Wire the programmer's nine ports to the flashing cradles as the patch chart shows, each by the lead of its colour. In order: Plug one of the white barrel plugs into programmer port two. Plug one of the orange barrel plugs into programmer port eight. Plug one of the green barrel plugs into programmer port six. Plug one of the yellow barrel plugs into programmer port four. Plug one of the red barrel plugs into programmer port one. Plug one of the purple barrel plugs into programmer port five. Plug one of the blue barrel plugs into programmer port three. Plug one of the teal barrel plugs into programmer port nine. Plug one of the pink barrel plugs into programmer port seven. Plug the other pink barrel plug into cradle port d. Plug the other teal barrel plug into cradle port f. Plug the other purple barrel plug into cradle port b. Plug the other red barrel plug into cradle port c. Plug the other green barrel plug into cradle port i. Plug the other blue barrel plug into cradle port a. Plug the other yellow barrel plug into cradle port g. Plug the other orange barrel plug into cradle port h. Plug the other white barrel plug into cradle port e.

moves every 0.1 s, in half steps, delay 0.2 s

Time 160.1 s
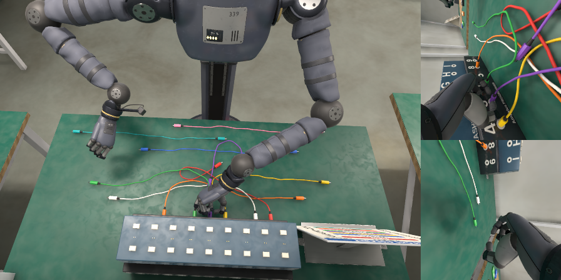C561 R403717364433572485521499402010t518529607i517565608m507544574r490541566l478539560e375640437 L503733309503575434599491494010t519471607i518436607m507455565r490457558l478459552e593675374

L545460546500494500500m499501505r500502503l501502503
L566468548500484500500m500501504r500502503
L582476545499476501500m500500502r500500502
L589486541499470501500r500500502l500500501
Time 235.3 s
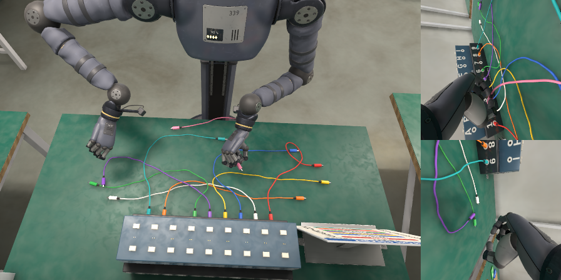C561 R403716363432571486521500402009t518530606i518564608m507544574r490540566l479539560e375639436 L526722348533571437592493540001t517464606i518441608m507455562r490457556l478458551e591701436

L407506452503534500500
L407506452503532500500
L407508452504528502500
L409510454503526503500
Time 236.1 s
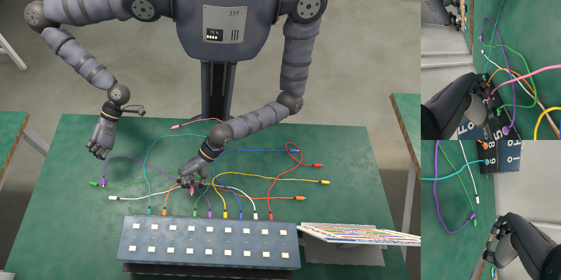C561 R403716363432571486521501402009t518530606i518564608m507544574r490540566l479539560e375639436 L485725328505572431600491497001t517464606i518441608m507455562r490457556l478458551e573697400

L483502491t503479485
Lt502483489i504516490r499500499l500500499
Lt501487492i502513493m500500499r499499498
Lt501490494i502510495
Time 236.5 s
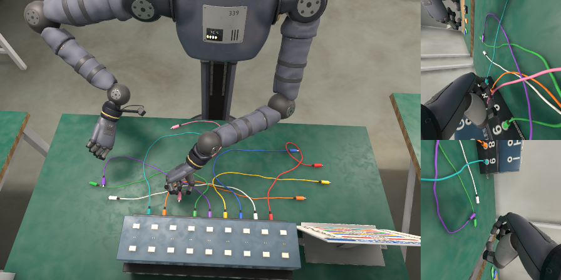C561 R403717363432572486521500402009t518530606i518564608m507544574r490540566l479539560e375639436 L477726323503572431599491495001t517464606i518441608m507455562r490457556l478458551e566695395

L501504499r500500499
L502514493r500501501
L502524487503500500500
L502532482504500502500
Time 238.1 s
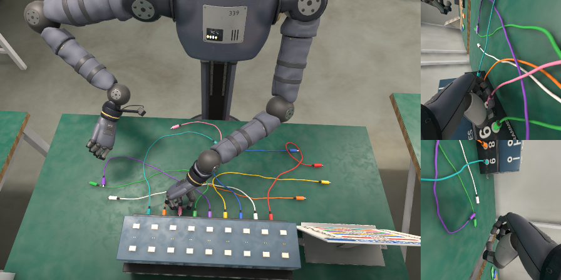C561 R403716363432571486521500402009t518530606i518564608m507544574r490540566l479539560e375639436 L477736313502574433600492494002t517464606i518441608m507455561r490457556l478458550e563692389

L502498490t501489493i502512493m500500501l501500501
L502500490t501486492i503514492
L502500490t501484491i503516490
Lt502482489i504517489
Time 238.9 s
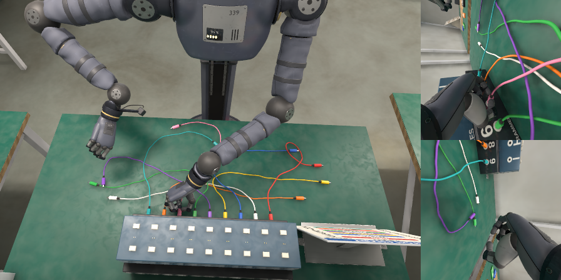C561 R403716363432571486521500402009t518530606i518564608m507544574r490540566l479539560e375639436 L477735312502574433600492494002t518464606i518441608m507455562r490457556l478458551e562691388

L503502492
L505502490
L505502487
L503502486
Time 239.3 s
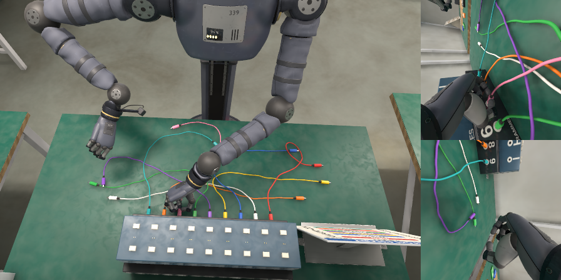C561 R403716363432571486521500402009t518530606i518564608m507544574r490540566l479539560e375639436 L477735311502575433600492494002t518464606i518441608m507455562r490457556l478458551e562691388

L504500483
L504500483
L505500482
L505502479
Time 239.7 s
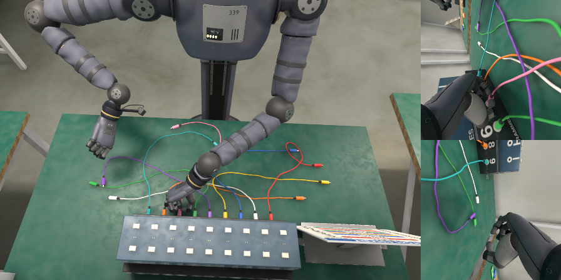C561 R403716363432571485521500402009t518530606i518564608m507544574r490540566l479539560e375639436 L477735311502575433600492494002t518464606i518441607m507455562r490457556l478458551e562690387

L505502479
L505502482
L505500485
L505500482
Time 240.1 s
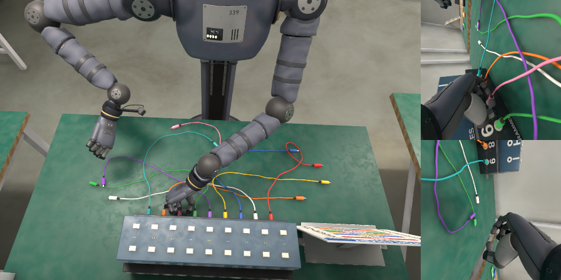C561 R403716363432571485521500402009t518530606i518564608m507544574r490540566l479539560e375639436 L477735310502575433600492494002t519465606i518441607m507455562r490457556l478458551e562690387

hold
hold
L505500487
L505502493
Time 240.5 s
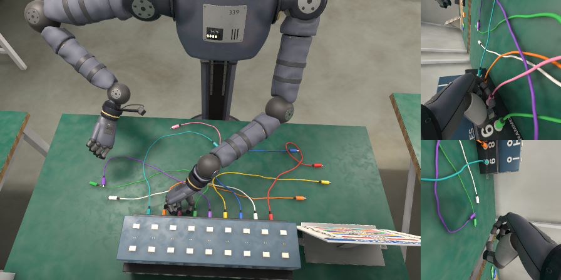C561 R403716363432571485521500402009t518530606i518564608m507544574r490540566l479539560e375639436 L477735310502575433600492494002t519465606i518441607m507455562r490457556l478458551e561689386

L504502496
hold
hold
R514502509500502500500 L503500497t499483490i503516491
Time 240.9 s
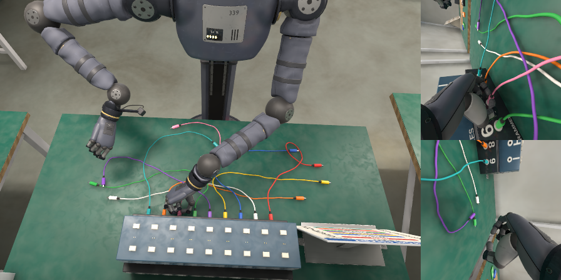C561 R403716363432571486521500402009t518530606i518564608m507544574r490540566l479539560e375639436 L477735310502574433600492494002t519465606i518441607m507455562r490457556l478458551e562690387

R527506521500504500500 L503500500t499494497i501506497
R544512536500506500500 L501500501t500501500i500499500
R553514543500508500500 Lt500503500i499498500
R545512537500508500500 L501500501t501504501i500497500
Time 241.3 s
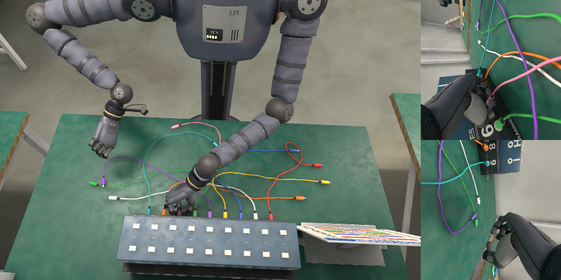C561 R405717365431572487520500402009t518530606i518564608m507544574r490540566l479539560e376642436 L477735310502574433600492494002t519464606i519441607m507455562r490457556l478458551e562690387

R530508524 L500500503t500504502i499496500
R514504512500502500500 L501494507t500503500m500500501
L504484510t499502499m500501505r500500503l500501501
L508472517m500501506r500501504l501502505
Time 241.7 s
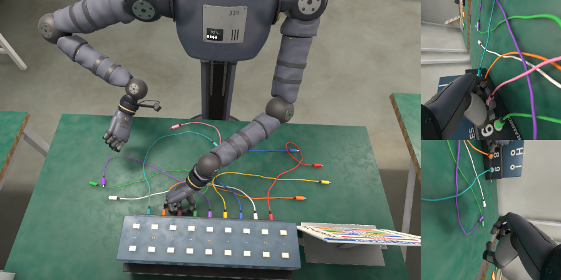C561 R414719372431572490515500401009t518530606i518564608m507544574r490540566l479539560e379651438 L477735310502574433600492494007t519468607i518438607m507455562r490457556l478458551e562690387

L517464525m500500506r500502507l500502504
L535462535t499501500m500500506l501502506
L558464542501498499500m500501505r500500503
L577470543500490500500m500501504r500500502l501501504
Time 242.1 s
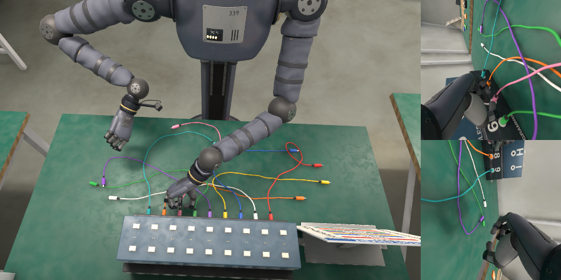C561 R415720373431572490515500401009t518530606i518564608m507544574r490540566l479539560e379652438 L479730314502574433600492494009t518470606i518436607m507456568r490458560l478460555e565691389

L592478541499480501500r500500502
L600488535499474501500l500500501e561524569
L605492531500472500500r500501501
L605496529499468499500r500501501
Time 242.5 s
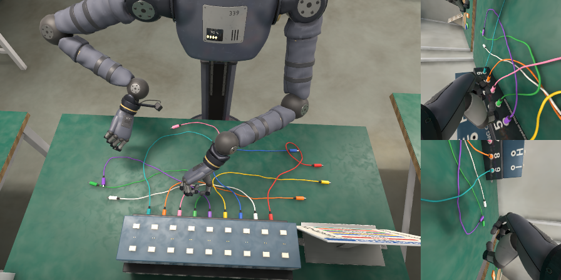C561 R415720373431572490515500401009t518530606i518564608m507544574r490540566l479539560e379652438 L494723323506574433600493501009t518471606i518436607m507457574r490459565l479461559e579696398

L605496526497466500500
L605498523497466500500
L605498523497466500500
L605500523497464500500
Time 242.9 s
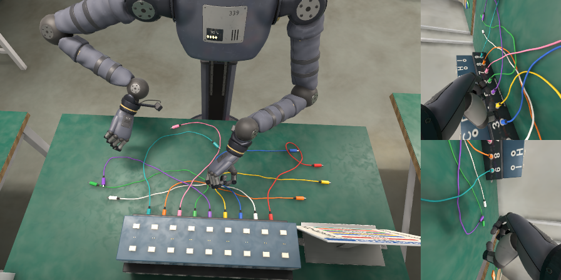C561 R415720373431572490515500401009t518530606i518564608m507544574r490540566l479539560e379652438 L517721330521574435597493523009t518471606i518436607m507457574r490460566l479461559e591699413

L605500523499464501500
L605500520499464501500
L605500520497462500500
L607500522497462500500
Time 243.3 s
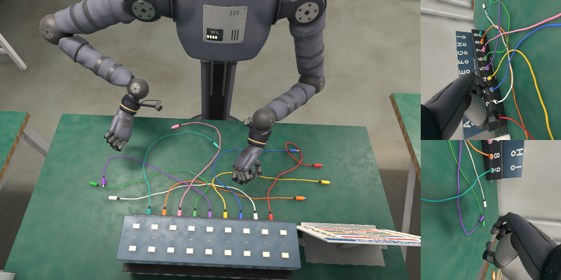C561 R415720373431572490515500401009t518530606i518564608m507544574r490540566l479539560e379652438 L540721335535573442588495547009t518471606i518436607m507457574r490460566l479461559e600698427

L605500523497464500500
L605498523497464500500
L605498523499464499500e510488556
L605500523499466499500
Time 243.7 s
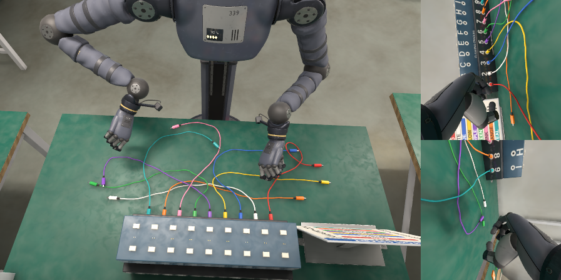C561 R415720373431572490515500401009t518530606i518564608m507544574r490540566l479539560e379652438 L563721340549573452572497569009t518471606i518436607m507457574r490460566l479461559e606695441

L605500523499466501500
L605498526499468501500
L602498526499470499500
L594500525499474499500
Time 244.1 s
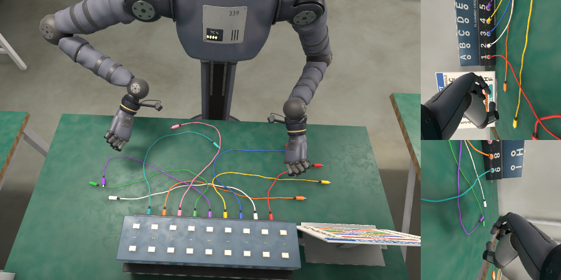C561 R415720373431572490515500401009t518530606i518564608m507544574r490540566l479539560e379652438 L586720346559573465552499585009t518471606i518436607m507457574r490460566l479461559e610691452

L583500522499478499500
L562498517500484500500
L541498512500490500500
L521500505
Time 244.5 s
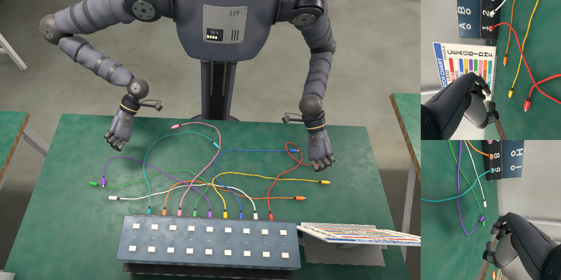C561 R415720373431572490515500401009t518530606i518564608m507544574r490540566l479539560e379652438 L607720352565572476535500594009t518471606i518436607m507457574r490460566l479461559e613686460

L507500502499498499500
hold
hold
hold
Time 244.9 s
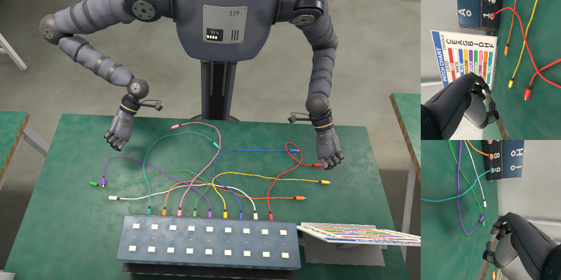C561 R415720373431572490515500401009t518530606i518564608m507544574r490540566l479539560e379652438 L613720354566572479531500595009t518471606i518436607m507457574r490460566l479461559e614685462

R500490500e501492499 L500490500e503488497
R500476500e501476499 L500476500e503472497
R500460500e501462499 L500460500e501460499
R500450500e499454499 L500450500e503456497
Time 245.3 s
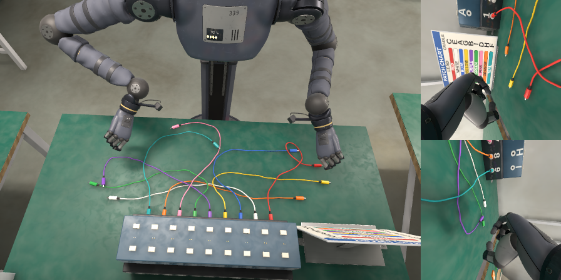C561 R415719373431572490515500401009t518530606i518564608m507544574r490540566l479539560e379651438 L612719354566572479530500595009t518471606i518436607m507457574r490460566l479461559e614684462

R500448500e499454499 L500448500e503456497
R500454500e499458499 L500454500e501458499
R500460500e500460500 L500458500e501460499
R500462500e500462500 L500462500e500460500
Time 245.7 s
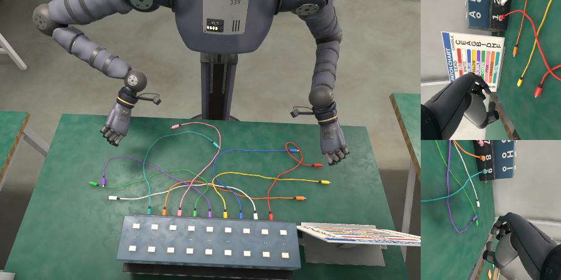C561 R415709373431572490515500401009t518530606i518564608m507544574r490540566l479539560e379642438 L612709354566572479531500595009t518471606i518436607m507457574r490460566l479461559e615675462

R500466500e503464500 L500466500e497460500
R500478500e503474500 L500480500e494468503
Le496486501
hold
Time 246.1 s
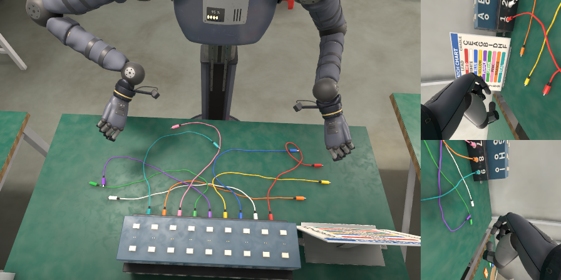C561 R415701373431572490515500401009t518530606i518564608m507544574r490540566l479539560e379633438 L612701354566572479531500595009t518471606i518436607m507457574r490460566l479461559e615666462

hold
hold
hold
R515506511500502500500
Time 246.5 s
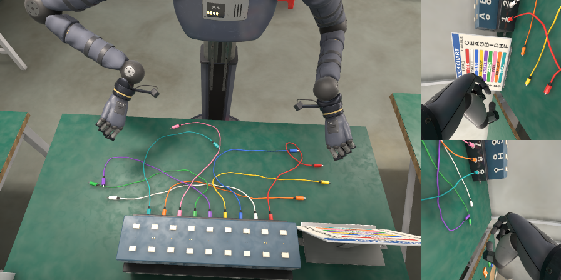C561 R415700373431572490515500401009t518530606i518564608m507544574r490540566l479539560e379632438 L612700353566572479531500595009t518471606i518436607m507457574r490460566l479461559e614665462

R530516518
R546524526500504500500
R555528534500506500500
R566532540500508500500
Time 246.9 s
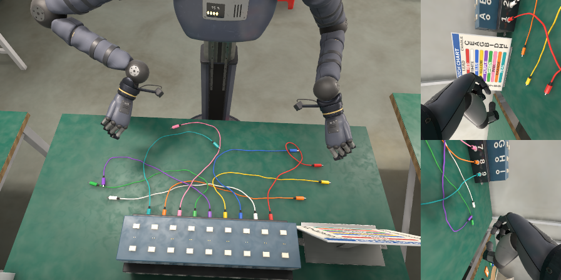C561 R419702375431572491514500401009t518530606i518564608m507544574r490540566l479539560e381636439 L612700353566572479531500595009t518471606i518436607m507457574r490460566l479461559e614665462

R573536544500508500500
R576540544501510501500
R576538544501510501500
R576538544500510500500
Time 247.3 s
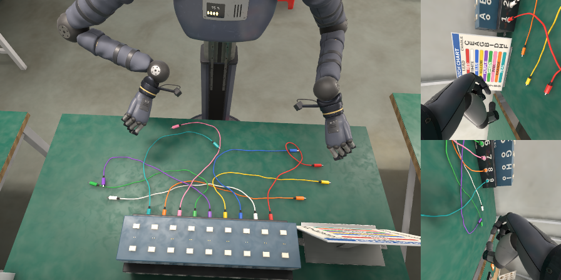C561 R433709384431572495508500400009t518530606i518564608m507544574r490540566l479539560e391652443 L612700354566572479531500595009t518471606i518436607m507457574r490460566l479461559e614665462

R576538544500508500500e580558540
R575538543500508500500e594552563
R573538544500508500500e600542579
R566534542500508500500e596528575
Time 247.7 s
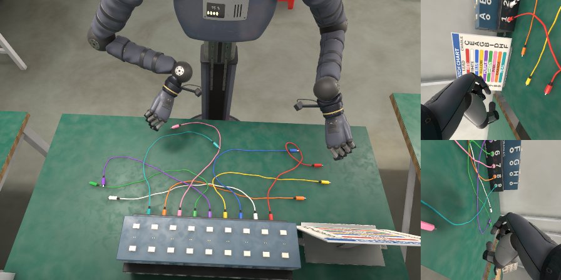C561 R449717394430572500501500400009t518530606i518564608m507544574r490540566l479539560e407667449 L612700353566572479531500595009t518471606i518436607m507457574r490460566l479461559e614664462

R558530536500506500500e578516553
R543522526500504500500e553510528
R529516517e536506521
R514508509e519502515
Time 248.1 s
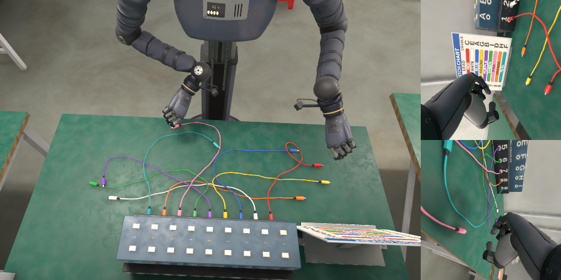C561 R463724403430571504495500400009t518530606i518564608m507544574r490540566l479539560e427674464 L613700354566572479531500595009t518471606i518436607m507457574r490460566l479461559e614664462

hold
R500500500499500499500
hold
hold
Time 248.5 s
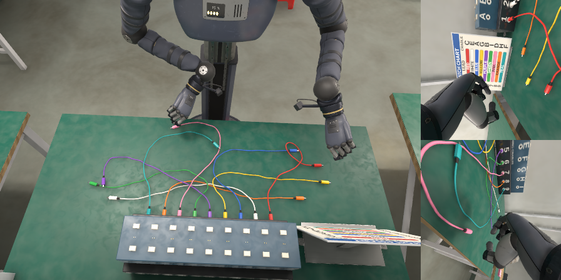C561 R466726405430571504495500400009t518530606i518564608m507544574r490540566l479539560e432675467 L612700354566572479531500595009t518471606i518436607m507457574r490460566l479461559e614665462

R501506499500496500500
R503512500500490500500
R503516500500486500500
R503518500500484500500
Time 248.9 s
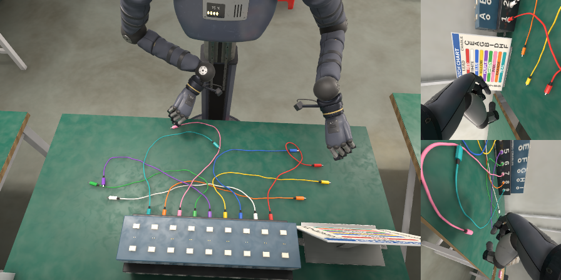C561 R466727404430572502497500400009t518530606i518564608m507544574r490540566l479539560e432675467 L612700353566572479531500595009t518471606i518436607m507457574r490460566l479461559e614665462

R506522500500478500500
R506526500500472500500
R503528500500470500500
R501528501500470500500
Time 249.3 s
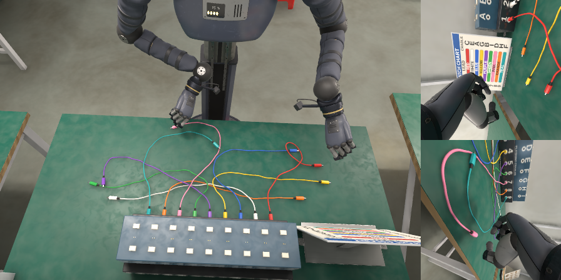C561 R467731404431572492511500401009t518530606i518564608m507544574r490540566l479539560e428674466 L612700354566572479531500595009t518471606i518436607m507457574r490460566l479461559e614665462

R501534501501472499500
R503538500501476499500
R500536500500486500500
R500528500
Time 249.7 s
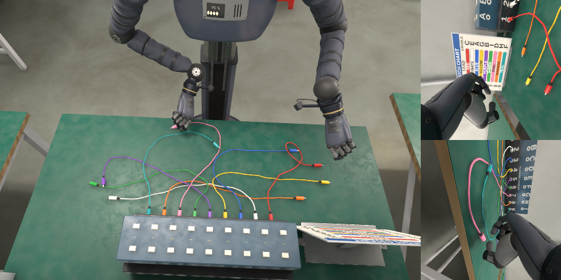C561 R468738404434572478532501405009t518530606i518564608m507544574r490540566l479539560e422672463 L612700354566572479531500595009t518471606i518436607m507457574r490460566l479461559e614665462

R501520501
R501514499
hold
hold
